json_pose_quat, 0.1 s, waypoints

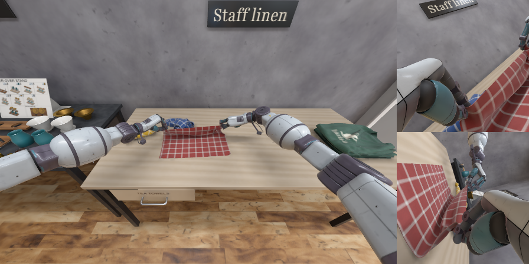R 926 -177 898, 57 42 -70, -29 91 30, 0, tips 22 70 145, 34 56 150, 5 68 154. L 878 221 920, 50 -35 -79, -65 45 -61, 0, tips 18 -52 153, 30 -62 155, 3 -62 154. Base. Head 0 40. Camera 200 0 1455, 76 0 -64, 0 -100 0
{"right": {"position": [0.926, -0.177, 0.898], "rotation": [0.332, -0.089, 0.919, 0.195], "gripper": 0.000, "thumb": [0.022, 0.070, 0.145], "index": [0.034, 0.056, 0.150], "middle": [0.005, 0.068, 0.154]}, "left": {"position": [0.878, 0.221, 0.920], "rotation": [0.150, -0.440, 0.838, -0.286], "gripper": 0.000, "thumb": [0.018, -0.052, 0.153], "index": [0.030, -0.062, 0.155], "middle": [0.003, -0.062, 0.154]}, "base": [0.000, 0.000, 0.000], "head": [0.000, 0.700]}

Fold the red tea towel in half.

{"right": {"position": [0.908, -0.178, 0.894], "rotation": [0.332, -0.089, 0.918, 0.196], "thumb": [0.026, 0.086, 0.135], "index": [0.029, 0.046, 0.144], "middle": [0.007, 0.056, 0.148]}, "left": {"position": [0.861, 0.221, 0.913], "rotation": [0.145, -0.441, 0.838, -0.287], "thumb": [0.026, -0.091, 0.133], "index": [0.028, -0.035, 0.141], "middle": [0.007, -0.049, 0.148]}, "base": [0.001, 0.000, 0.000], "head": [0.000, 0.698]}
